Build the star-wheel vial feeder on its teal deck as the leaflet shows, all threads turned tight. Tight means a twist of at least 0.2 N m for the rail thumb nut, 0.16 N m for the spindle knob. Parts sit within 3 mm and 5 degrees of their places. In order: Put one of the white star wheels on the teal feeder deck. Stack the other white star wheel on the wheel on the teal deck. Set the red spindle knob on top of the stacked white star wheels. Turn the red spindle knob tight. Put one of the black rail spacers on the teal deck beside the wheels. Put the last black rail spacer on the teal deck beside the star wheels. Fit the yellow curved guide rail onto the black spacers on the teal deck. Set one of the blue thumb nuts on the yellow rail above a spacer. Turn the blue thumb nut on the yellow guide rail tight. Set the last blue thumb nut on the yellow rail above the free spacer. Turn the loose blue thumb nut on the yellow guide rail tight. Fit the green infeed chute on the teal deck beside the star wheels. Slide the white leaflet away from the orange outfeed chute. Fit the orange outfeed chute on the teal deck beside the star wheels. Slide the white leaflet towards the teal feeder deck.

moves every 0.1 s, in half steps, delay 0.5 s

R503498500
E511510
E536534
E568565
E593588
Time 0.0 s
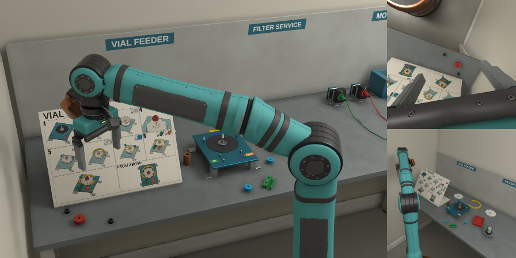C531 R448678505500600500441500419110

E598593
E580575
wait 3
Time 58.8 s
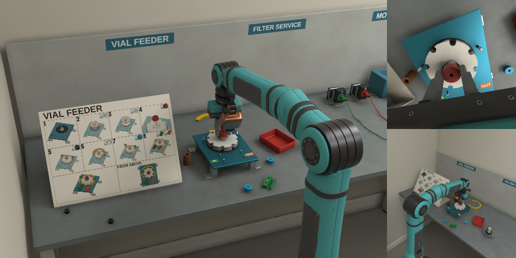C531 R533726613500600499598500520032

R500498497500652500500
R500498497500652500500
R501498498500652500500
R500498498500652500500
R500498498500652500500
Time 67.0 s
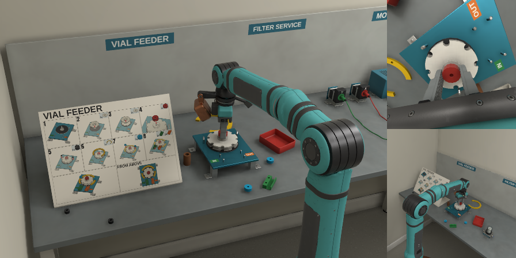C531 R533726613499600500490500401032

R499498497499652502500
R501498498500652500500
R501498496500652500500
R500498498500652500500
R501498498500652500500
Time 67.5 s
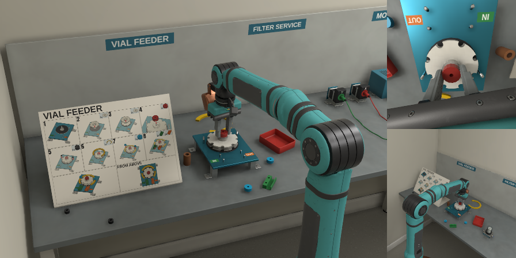C531 R533726613500600501409500457032

R501498497500652500500
R500498497502650499500
R500498497501650498500
R502498496501650498500
R501496496500652500500
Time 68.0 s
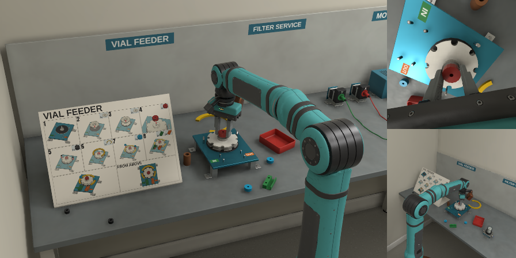C531 R533727613500600500417500556032

R500498496500652500500
R500498498500646500500
R501496497500620500500
R501496497500586500510
R500496497501548499509
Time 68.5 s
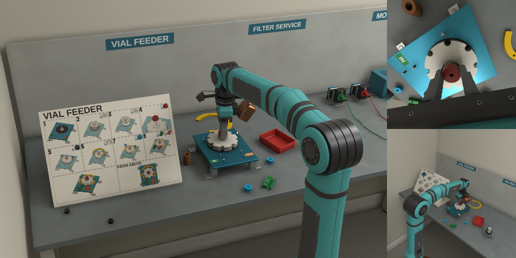C531 R533727613501600500505500600032

hold
R500498497500508500500
hold
hold
hold
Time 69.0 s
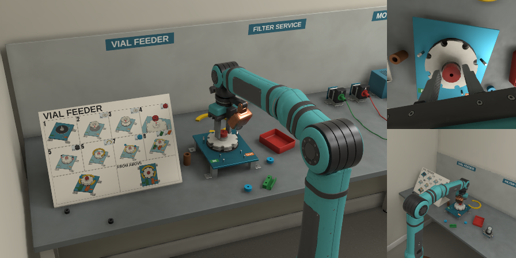C531 R533726613500600499578500563042

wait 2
R501498498500456500500
R501498498500412500500
R501498498500374500500
R500496497500358500500
R501496497502354499500
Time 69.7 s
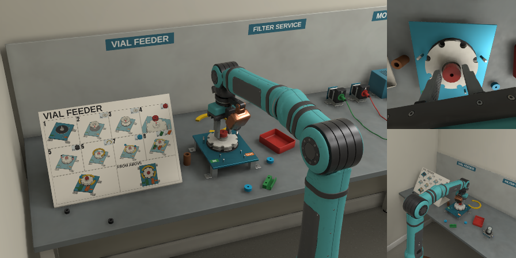C531 R533727613500600499582500558041

R501496497502354499500
R501498496502354500500
R500498496500354500500
R500498498500354500500
R501498498500354500500
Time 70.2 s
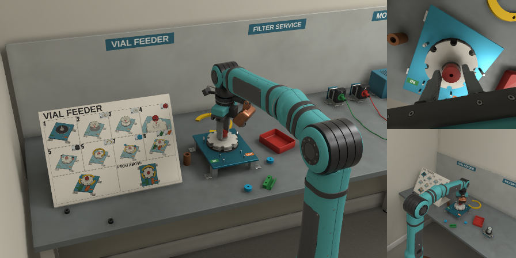C531 R533727613500600499540501592041

R501498498500354500500
R500496497500354500500
R501496497501354502500
R499496498501354502500
R500498498500354502500
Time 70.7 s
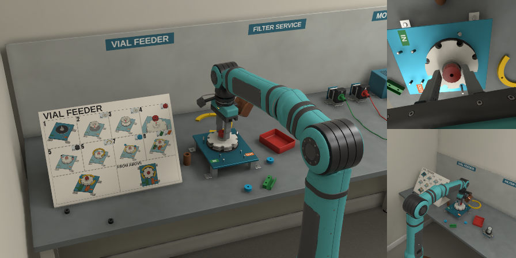C531 R533727613501600500445500583041

R500498498500360500500
R501498496500386500500
R502498496500420500482
R500496496500456500500
hold
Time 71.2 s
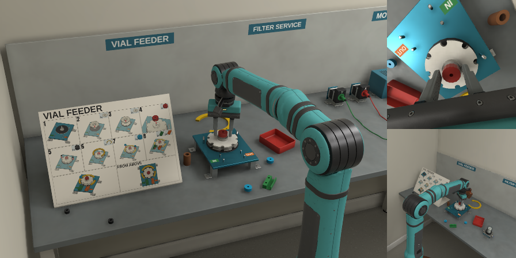C531 R533726613500600501400500499041

hold
hold
hold
R500496497500538500500
R500496497500576500500
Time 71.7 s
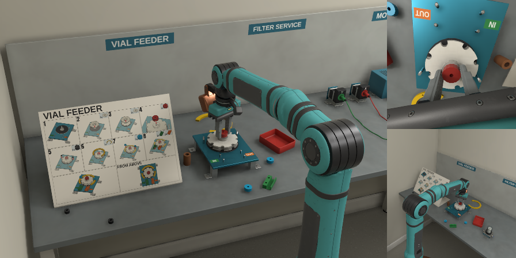C531 R533727613500600501426500433033

R500496497500608500500
R500496497500618500500
R501496498500622500500
R501498498500624500500
R500496498500624500500
R500496498500622500500
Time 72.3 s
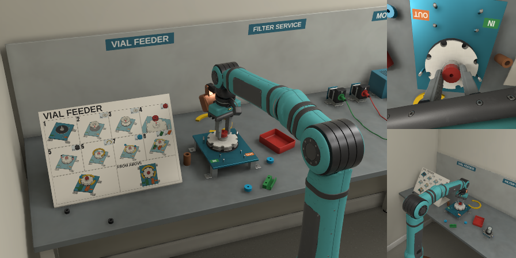C531 R533727613500600500419500442033

R502496498500616500500
R501496497500608500500
R501496497500600500500
R500496497500594500500
R500496497500580500500
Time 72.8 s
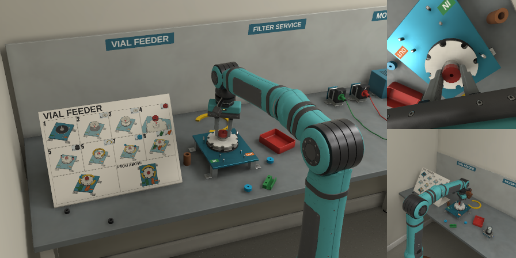C531 R533727613500600500402500520033

R501496498500566500500
R501496498500554500500
R501496498500548500500
R501496496500546500500
R501496496500546500500
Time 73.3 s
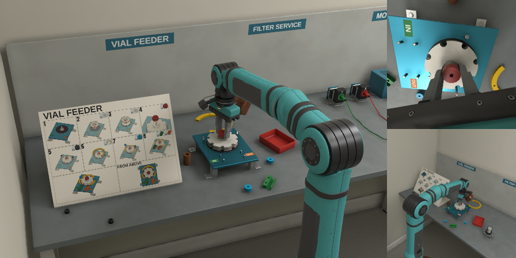C531 R533727613500600500441500581033

R501496496500546500500
R501496496500546500500
R502496496500546500500
R502496496500544500500
R502496498500534500500
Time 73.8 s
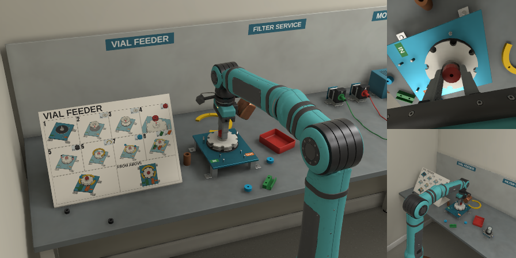C531 R533727613500600500478500597033

hold
hold
hold
hold
R502496498500500500510
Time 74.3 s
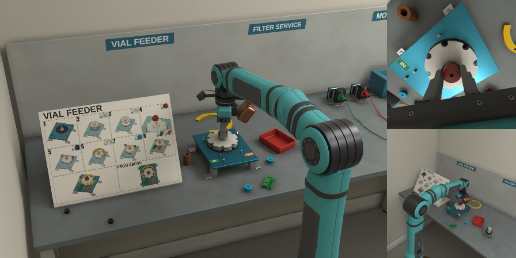C531 R533727613500600500508500600033

R501496496500500500508
hold
hold
R500498498
hold
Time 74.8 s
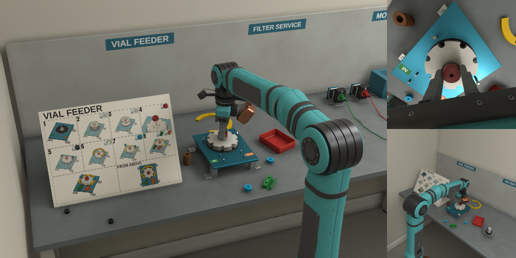C531 R533727613500600500516500599033

hold
hold
hold
R499482496
R496468490
R485462468504492499500
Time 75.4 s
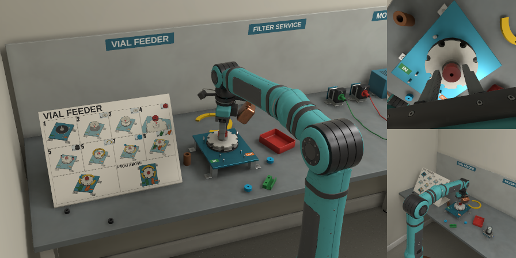C531 R533727613500600500517500599040

R468470442508484499493
R446482407518470501500
R431488382529460504500
R419492367539450506500
R412492361544442506500
R408494359544436503500
